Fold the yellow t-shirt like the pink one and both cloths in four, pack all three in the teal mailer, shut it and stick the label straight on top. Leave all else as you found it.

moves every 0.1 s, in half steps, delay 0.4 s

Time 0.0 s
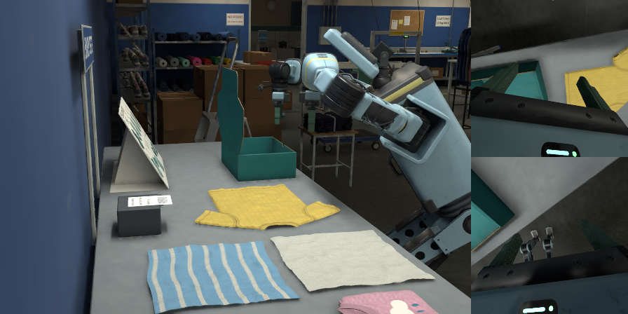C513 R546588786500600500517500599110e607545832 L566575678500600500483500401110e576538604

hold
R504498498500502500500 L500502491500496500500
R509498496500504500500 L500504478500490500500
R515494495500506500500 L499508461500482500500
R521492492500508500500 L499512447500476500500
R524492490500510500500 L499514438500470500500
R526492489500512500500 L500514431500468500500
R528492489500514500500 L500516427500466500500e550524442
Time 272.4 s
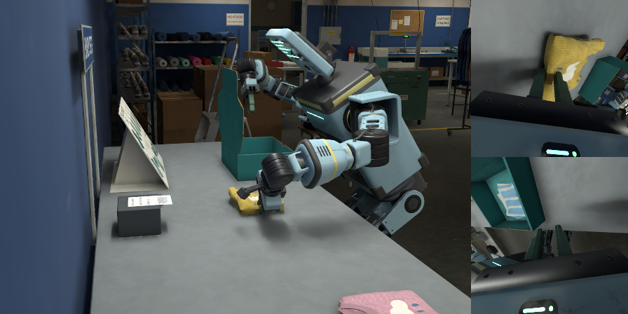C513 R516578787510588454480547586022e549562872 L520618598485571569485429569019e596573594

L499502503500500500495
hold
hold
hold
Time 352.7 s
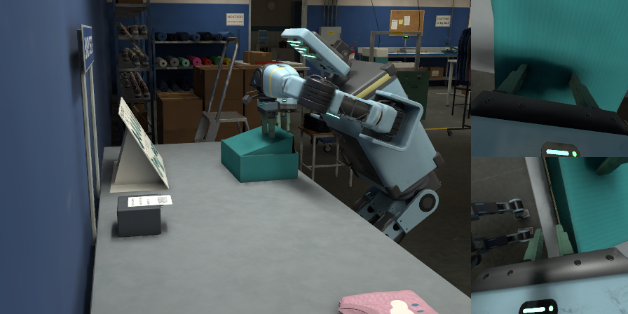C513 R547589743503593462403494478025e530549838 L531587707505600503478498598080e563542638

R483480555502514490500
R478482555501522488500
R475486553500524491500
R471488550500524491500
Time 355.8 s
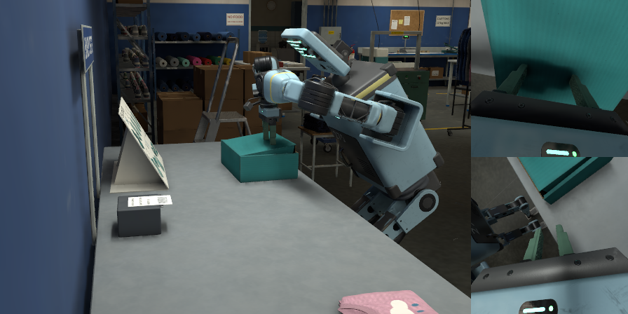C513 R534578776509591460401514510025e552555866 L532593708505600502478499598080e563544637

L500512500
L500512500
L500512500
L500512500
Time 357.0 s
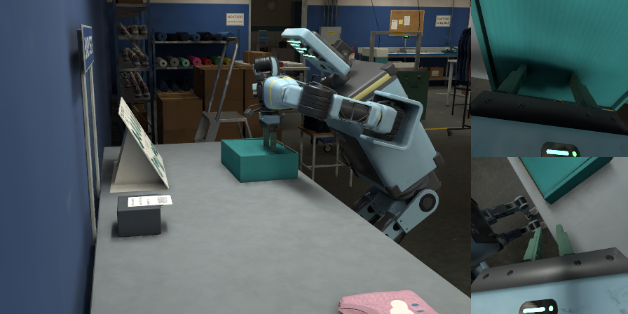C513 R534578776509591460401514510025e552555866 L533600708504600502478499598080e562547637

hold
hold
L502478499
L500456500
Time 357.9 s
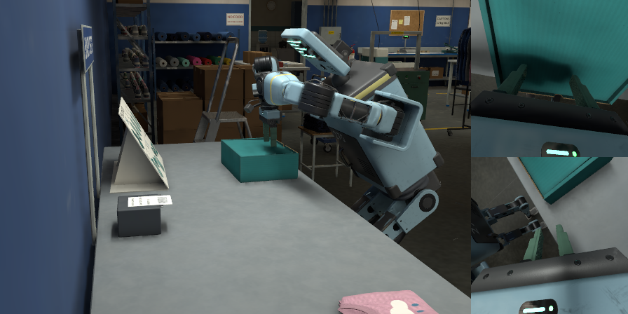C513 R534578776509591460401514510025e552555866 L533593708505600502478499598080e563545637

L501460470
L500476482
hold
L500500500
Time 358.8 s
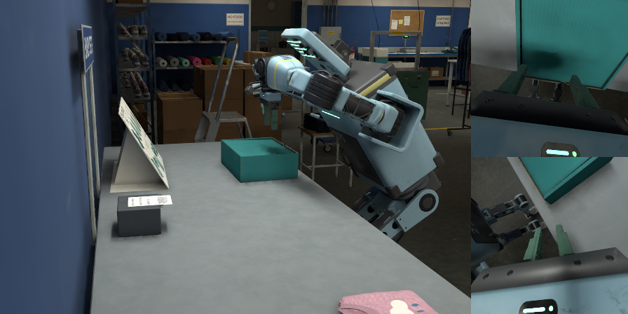C513 R534578776509591460401514510025e552555866 L533578701505600502478499598080e567538634

B516517500
L496502493 B523524500
B525527500
B523525500
B518519500
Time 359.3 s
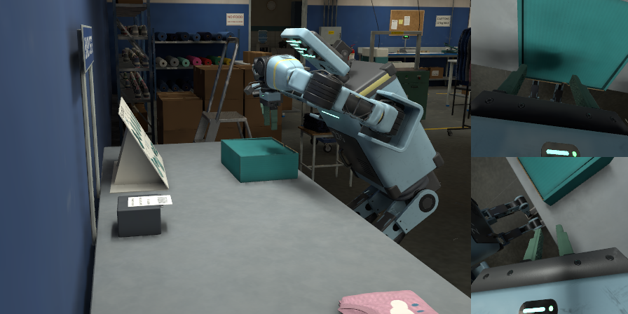C513 R533578774509591460401514510025e551555865 L532578699504600502478499598080e566538632

B510510500
hold
hold
hold
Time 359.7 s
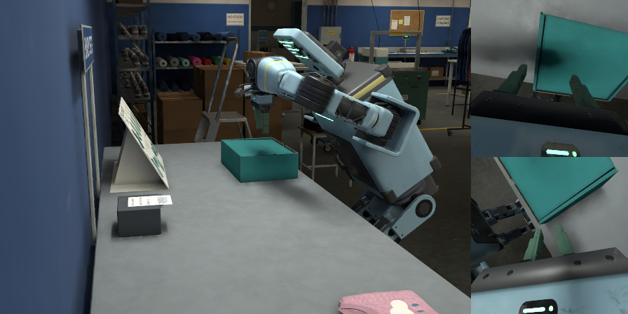C513 R525578760509591461402514510025e543555852 L524578685505600503478498598080e559538620

hold
hold
hold
hold
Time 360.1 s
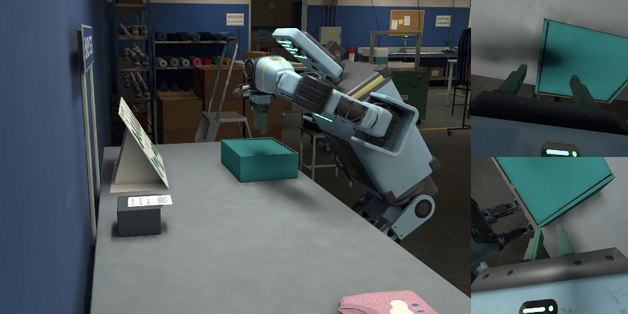C513 R524578759509591460401514510025e541555849 L523578684505600502478499598080e557538617

hold
L500500500502500499500
L500502504506502499500
L500504509512502497500e505504491
L499506512518502496500e508500489
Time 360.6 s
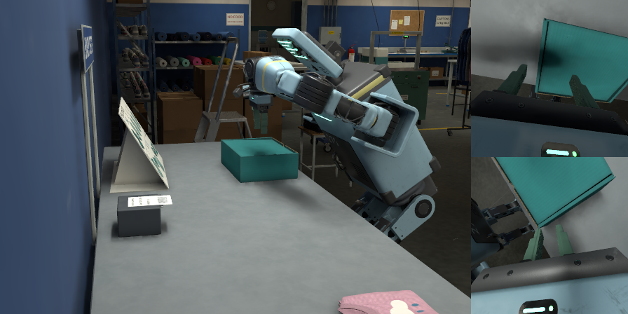C513 R524578759509591460401514510025e542555849 L523578684505600502478499598080e557538617

L496504515522504496500e510504484
L495504518529504495500e509510482
L493502521534504497500e515506477
L489498523539502499500e518508473
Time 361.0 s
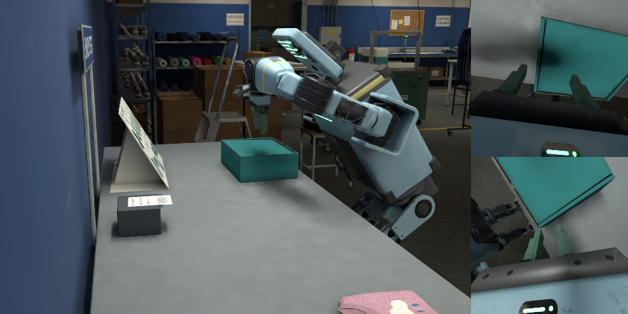C513 R524578759509591460401514510025e541555849 L523579685506600507479494598080e557539616

L483490524545500500500e519514471
L476486523548498503500e521514470
L465478519552492506500e525518465
L454470511554486509500e529518464
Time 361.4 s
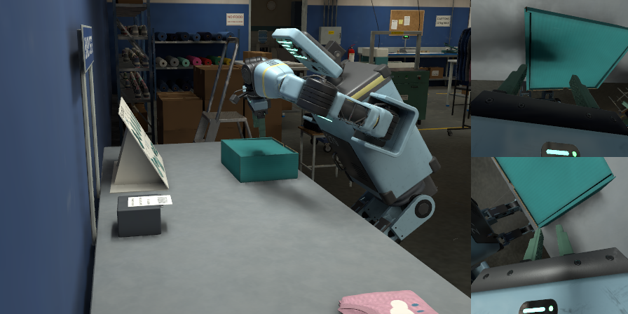C513 R524578759509591460401514510025e541555849 L522580689510596527482475595080e560540612

L444466499554482514500e530516465
L430460485552476519500e533518464
L421458470551468522500e534518465
L413458449547460524500e538522464
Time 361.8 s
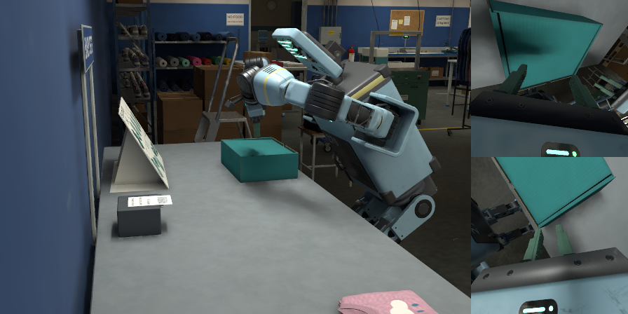C513 R524578759509591460401514510025e541555849 L517576694507580559481443580080e564543605

L406462426542454526500e541520465
L403470403535448525500e540522467
L406478381529442523500e541522469
L413490364523440520500e540522472
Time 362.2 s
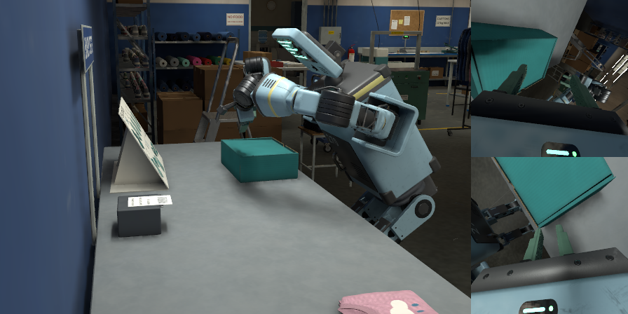C513 R524578759509591460401514510025e542555849 L502568691485551585479415548080e571547598

L423502348517436516500e543516474
L438516337511436513500e544514476
L453526331505436506500
L468534331501438502500
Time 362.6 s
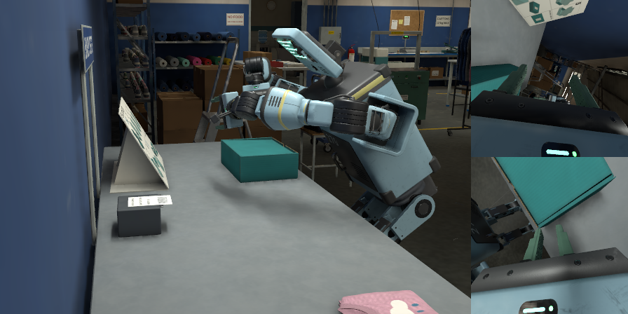C513 R524578759509591460401514510025e542555849 L482561671446521581484402515080e580551591

L485546338499442498500
L501550348497446495500e535514485
L511552359496450491500e531518487
L519552375495456489500
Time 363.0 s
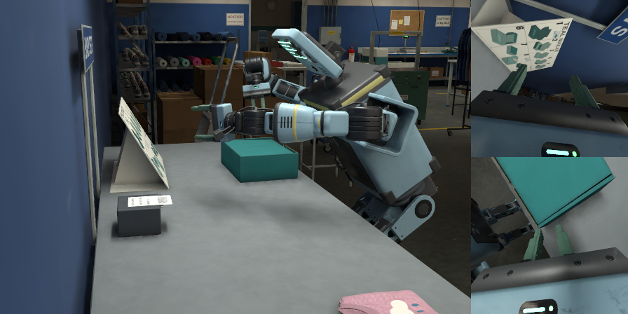C513 R524578758509591460401514510025e541555849 L468563636413508548490400499080e588555586

L523548393495462489500
L527540413495468489500
L525534432497476490500
L518526451498482492500
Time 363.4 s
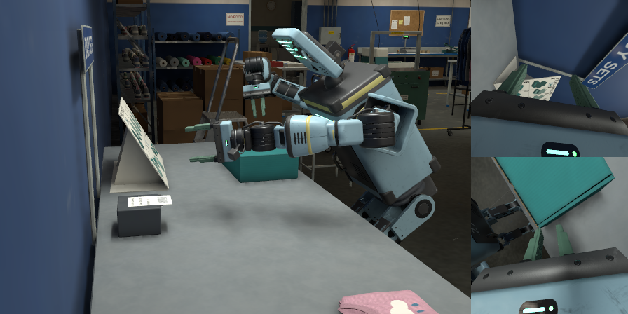C513 R524578759509591460401514510025e541555849 L467574602401512510487401497080e596559582

L512516470499488494500
L505506487
L501502497
hold
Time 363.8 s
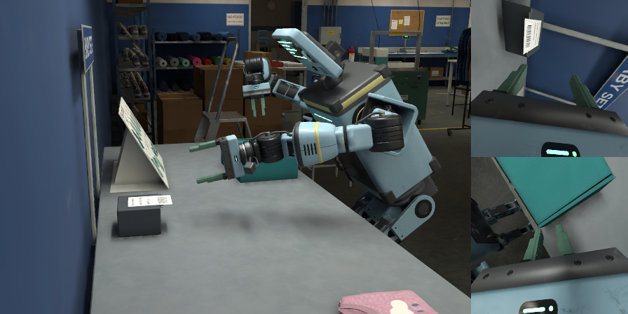C513 R524578759509591460401514510025e541555849 L472583582403520485480402496080e600560581

hold
hold
hold
hold
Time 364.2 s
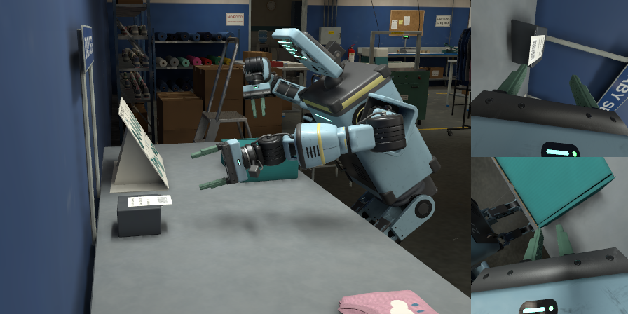C513 R524578759509591460401514510025e541555849 L474586578405523480478403495080e601560581

L501500502
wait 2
L500502500500500500460
L497510499499500503460
L496520497499500503460
L491530495498500505470
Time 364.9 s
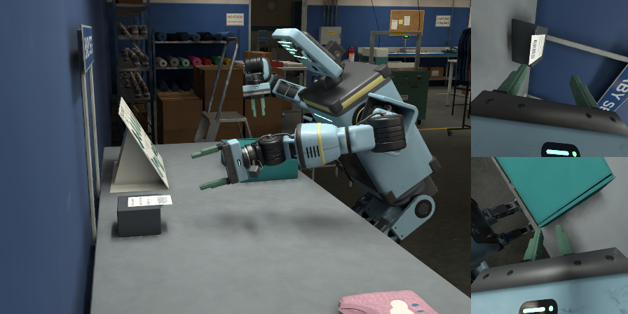C513 R524578759509591460401514510025e541555849 L474586579405523480478403495080e601560581

L487536495497500508500
L479542494497502508500
L471542492498502510500
L467540492498500510500
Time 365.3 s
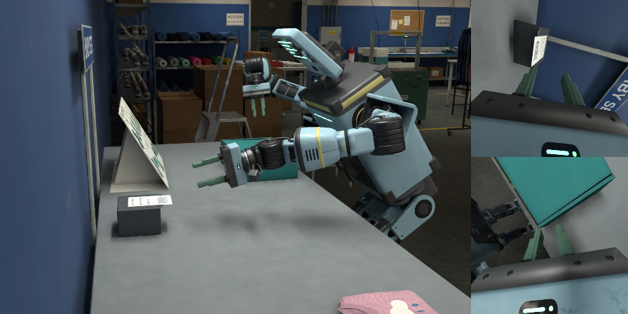C513 R524578759509591460401514510025e541555849 L473588578404521480479402496039e601562581

L465536493498500510500
L458528492499500512500
L454522492498500510500
L455514491498500505500
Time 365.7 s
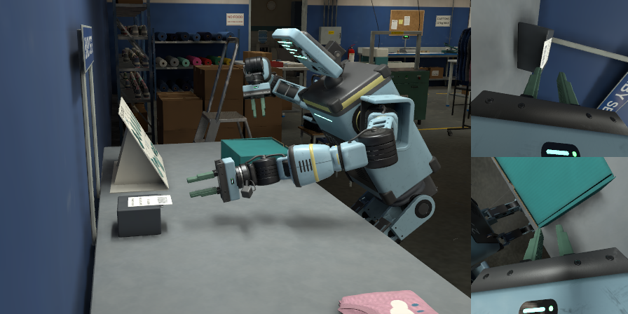C513 R524578759509591460401514510025e541555849 L468597576403514480486401497030e597571582

L458506492
L466500494
L474500497
L485500496
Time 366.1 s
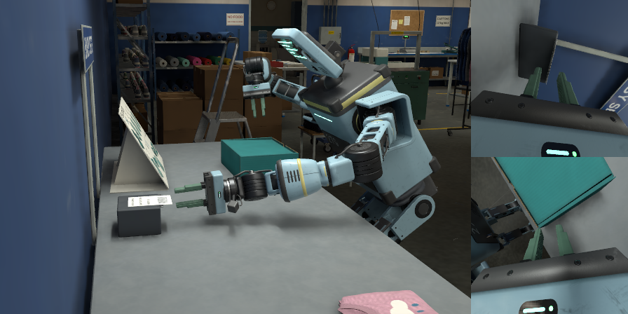C513 R524578758509591460401514510025e541555849 L459603574402507480493400499030e588581586

hold
L502498499
hold
L500498500500500500470
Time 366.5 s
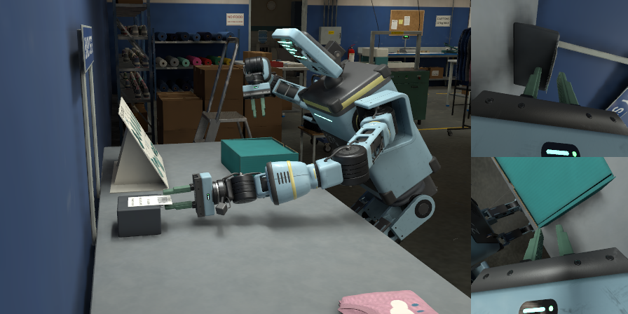C513 R524578759509591460401514510025e541555849 L452604573402507480493400499030e581584590

L499496498
L501494497
hold
hold
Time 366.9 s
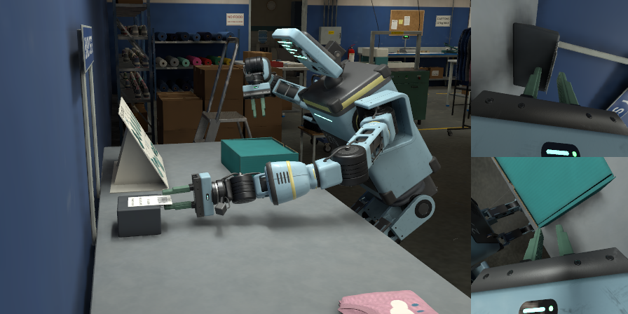C513 R524578759509591460401514510025e541555849 L452604573402507480493400499030e581585590

hold
hold
hold
hold
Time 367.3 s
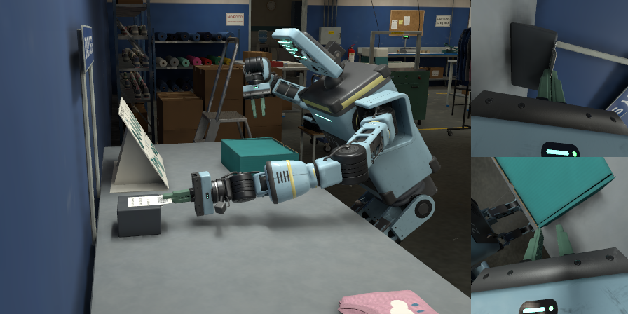C513 R524578759509591460401514510025e541555849 L452603572402507480493400498000e580584590

hold
hold
hold
hold
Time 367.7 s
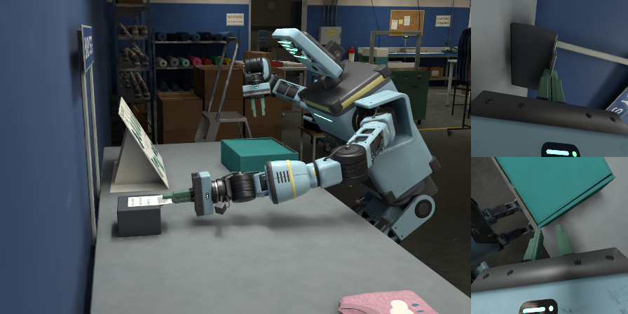C513 R524578759509591460401514510025e541555849 L452603572402507480493400498000e581584590

hold
L502500499
L502498499499500498500
L504494498500502496500
L505490497500500496500
L506488499501500493500
L507488501501500493500
L504490500502500495500
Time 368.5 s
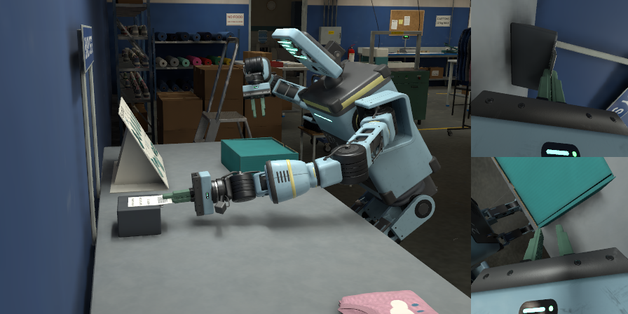C513 R524578759509591460401514510025e541555849 L452603572402508481492400498000e580584590

L504492500500500496500
L506490499
L507490501501500497500
L505492502
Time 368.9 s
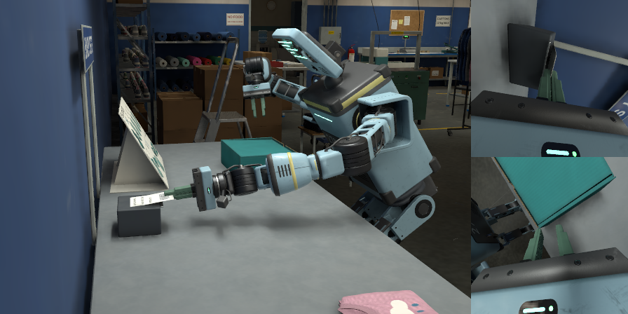C513 R524578759509591460401514510025e541555849 L453600572403512481488401498000e581578589

L505490502
L507492501501500497500
L507490501
L507490501499500498500
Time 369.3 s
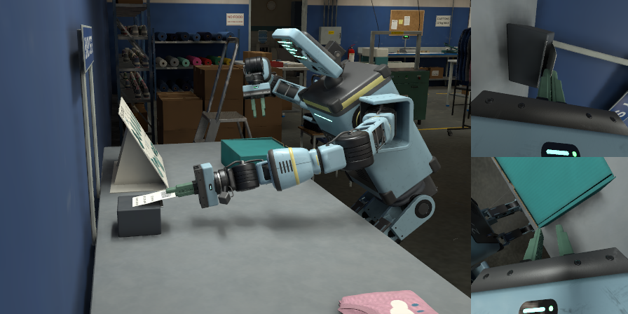C513 R524578758509591460401514510025e541555849 L454598572403515481486401497000e582574588

L507494501
L507492501
L504494500501500497500
L503496501
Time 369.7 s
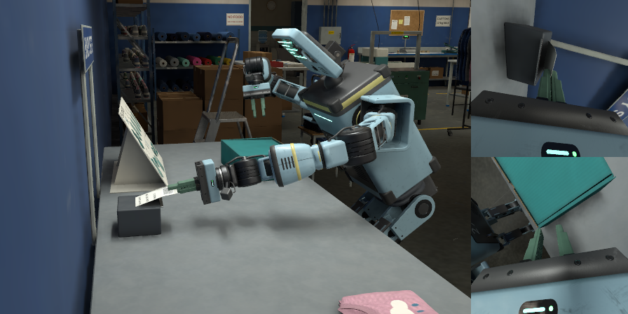C513 R524578759509591460401514510025e541555849 L456596573403516481484401497000e583570587

hold
hold
hold
L503486501
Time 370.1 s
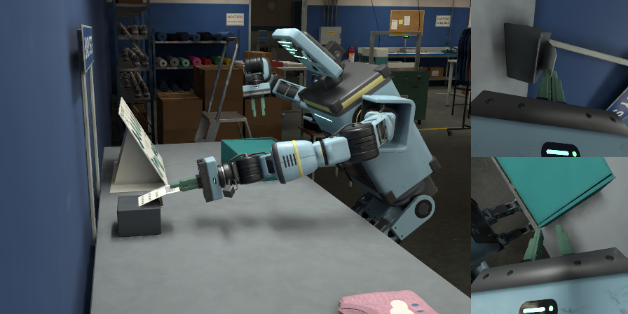C513 R524578759509591460401514510025e541555849 L457595573403517481483401497000e585568586

L505472502
L511458504
L514452506501500497500
L520446513e520440499
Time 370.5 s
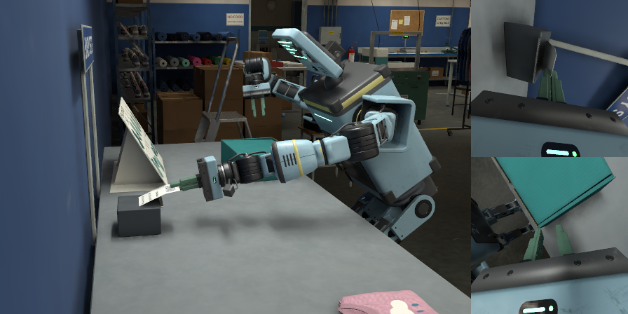C513 R524578759509591460401514510025e541555849 L457595573403517481483402497000e585567586

L525444519501498497500e523446498
L533448526501498497500e530460494
L535456534501500497500e536476491
L535462541501500497500e535492490
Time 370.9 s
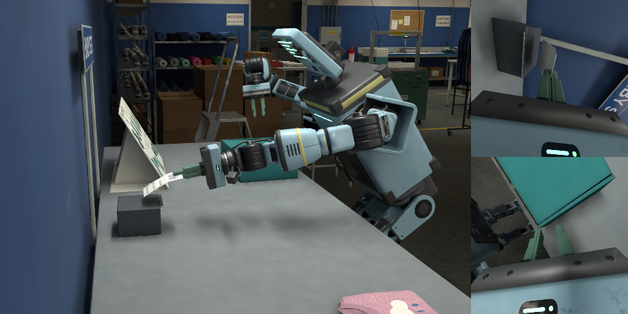C513 R524578758509591460401514510025e541555849 L460585575404518481482402497000e587561585

L535464545501500497500e530502490
L535470549501500497500e530508490
L534476552501500497500e522514491
L535484554
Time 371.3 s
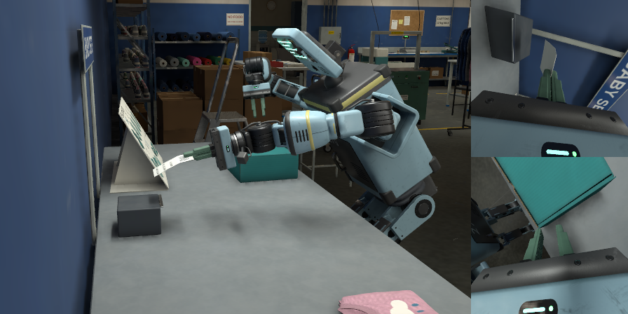C513 R524578759509591460401514510025e541555849 L467575581404520481481402496000e594552584

L534488557499502498500
L532492560
L529494564502502499500e505506497
L527494565502502499500e499510498
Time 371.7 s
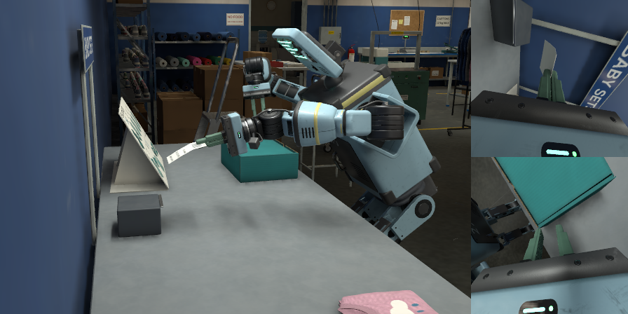C513 R524578759509591460401514510025e542555849 L475569592404522480479402495000e600553582

L526496563e496502500
L525494564500504500500e493492504
L523496565e489486505
L521498565e479488508
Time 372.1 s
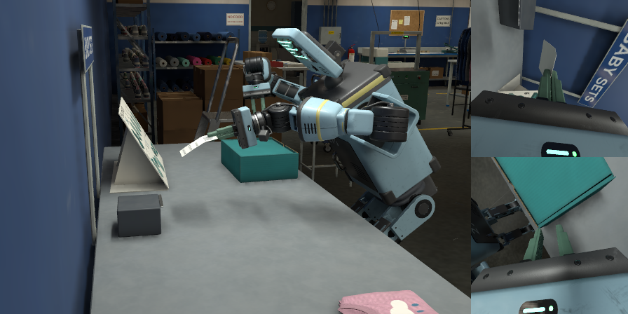C513 R524578759509591460401514510025e542555849 L482567605404523482478403495000e603554581

L519496566500502500500
L516500561
L513498554499502498500
L510500544
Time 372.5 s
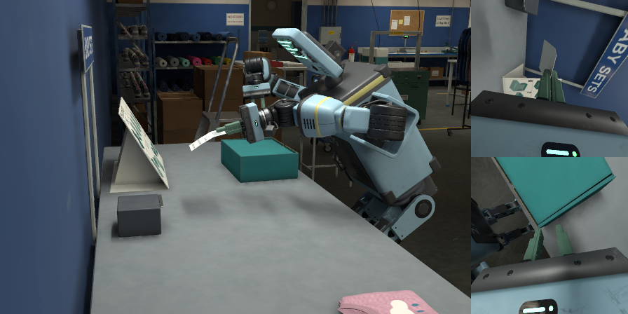C513 R524578759509591460401514510025e541555849 L487566619404523483477403496000e602553582

L508498534500502500500
L504500518
hold
hold
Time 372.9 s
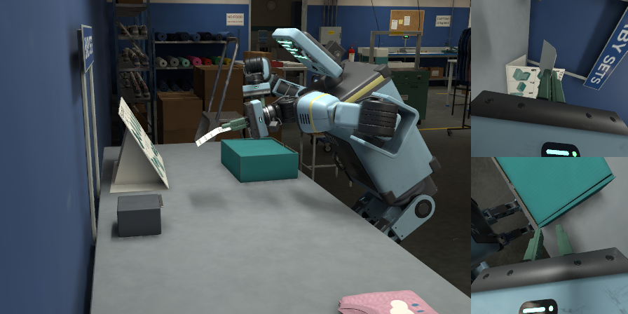C513 R524578759509591460401514510025e541555849 L491566632404524485476403497000e596551584

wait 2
B497498502
B489493506
B477486513
B466478519
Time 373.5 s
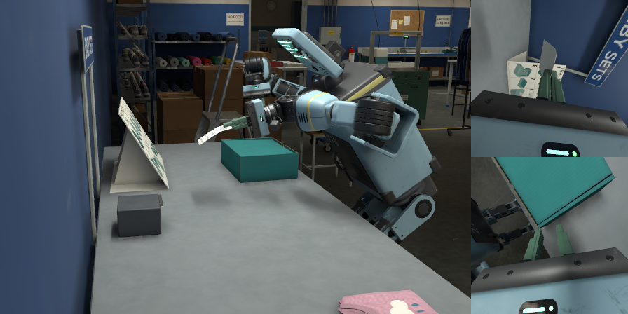C513 R524578759509591460401514510025e541555849 L492566635404524485477403497000e594550585

B457473524
B452469528
B449467530
B450468529
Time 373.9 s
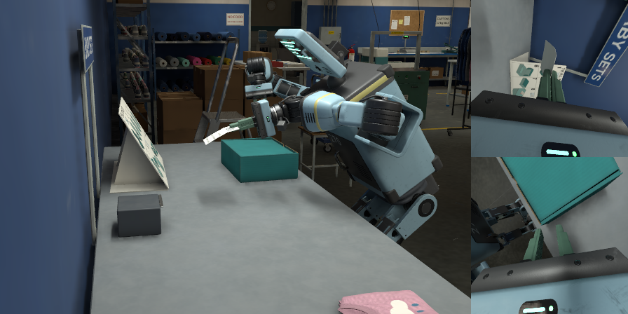C513 R528578761511591461401515507025e543555851 L499566637404524483476403496000e600550588

B454470527
B461475523
B470481518
B480488511
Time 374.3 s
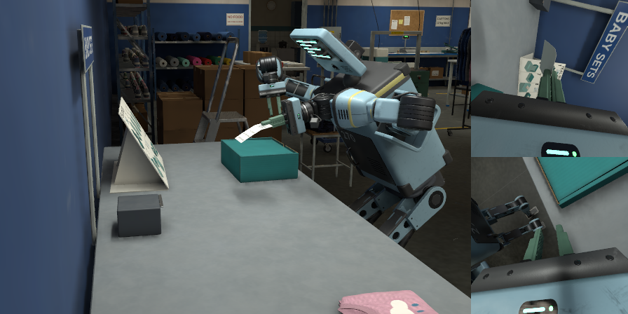C513 R543578771514591462401514499025e550555861 L525566645406524475477403494000e628550604

hold
hold
hold
hold
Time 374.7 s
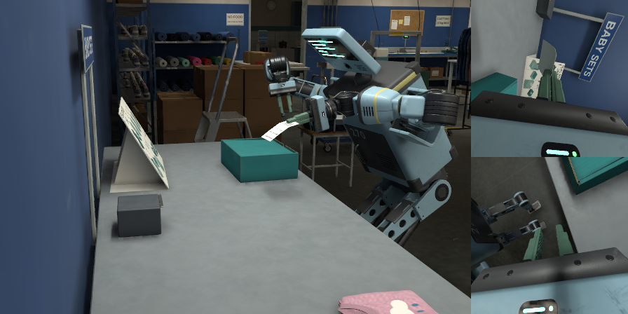C513 R554578780516591462401514492025e555555871 L544565653408523469478403493000e652550619

hold
hold
hold
hold
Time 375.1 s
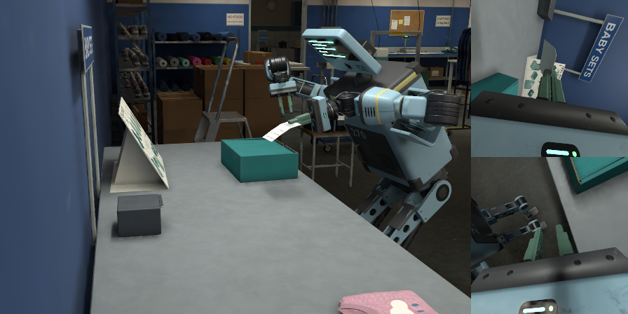C513 R554578779516591463401514492025e556555872 L544566652408524468477403492000e654550621

hold
R487498500502494504520 L497500508
R471496501502488508500 L494500519
R457494499502482513500 L489502528
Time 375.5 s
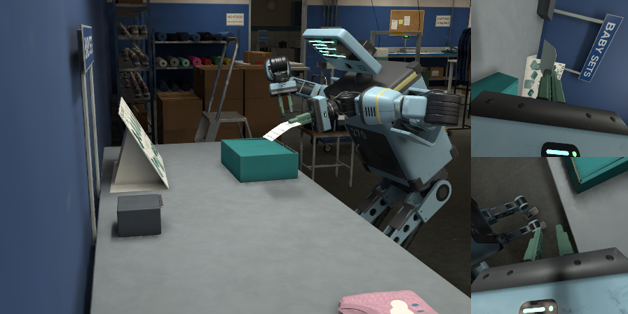C513 R554578779516591463401514492025e556555872 L545566652408524468477403492000e654550621

R450492498503478514500 L488502535500502500500
R443492497504474518500 L486502540
R439492494505472520500 L485502543
R438492492505472520500 L484502544500502500500e458480518
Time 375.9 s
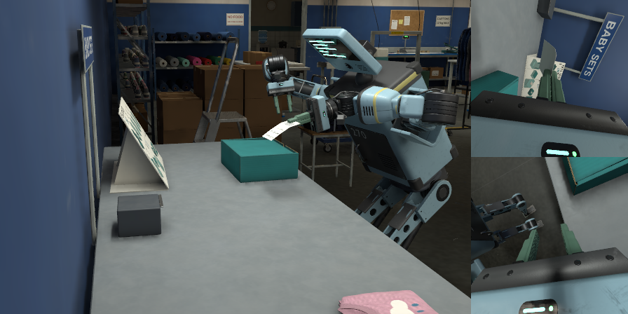C513 R550578780515592464402510486045e555555871 L544566655408524468477403493000e652550621

R442492491503472521500 L484504544e458484518
R446494491503470521500 L486504545501502497500e457486521
R451494491504470518500 L487506546
R454496489505470515500 L486504545
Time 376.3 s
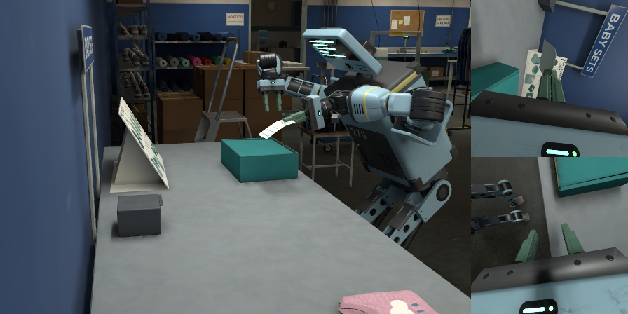C513 R538576779509595470406499467045e551554865 L541566664408524469477403493000e644548624

R460498486507468514500e487490473 L486506545500502500500
R462498481508468512500e485486465 L487506546
R465496475507468510500 L489506546
R467498469507468510500 L489508546500502500500
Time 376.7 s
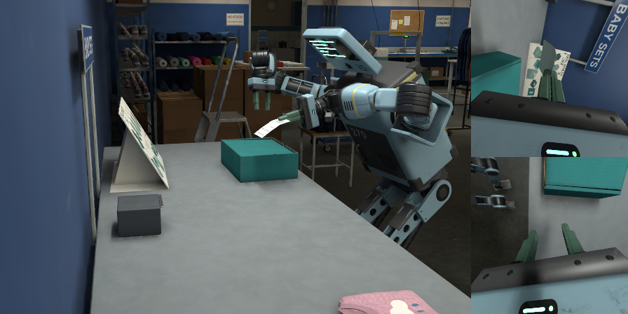C513 R526574777502597474417487446045e547553859 L538567674408525471476403493000e635544628

R471498468508466512500 L488506544
R473498462508466512500 L491508545e463488529
R475498459507468510500 L492508546500502500500e464490531
R478500455507468510500 L489508546
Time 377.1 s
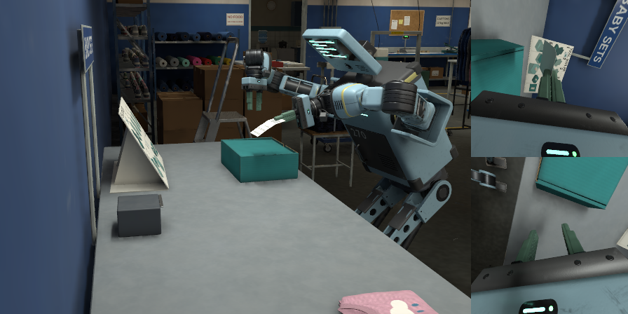C513 R518574772500598480433485427045e543551851 L535569684408525471476403493000e625544633

R479500452508468512500 L489510546500502500500
R480498450506466513500 L491510545
R483498451505466511500 L491512545500502500500
R483500448507468510500 L491514545e468500534
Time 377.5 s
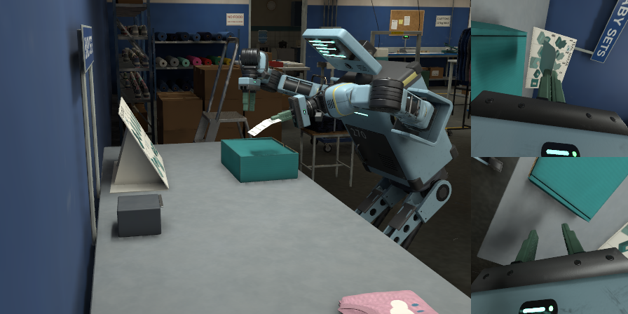C513 R512573764497599485455485412045e540549840 L533570693407525473476403493000e617542640

R484502445509468509500 L491514545500502500500
R487502437508468507500 L492516542
R491504431508468507500e504486427 L492520542500502500500
R494508425507470505500e509486422 L492522542500504500500
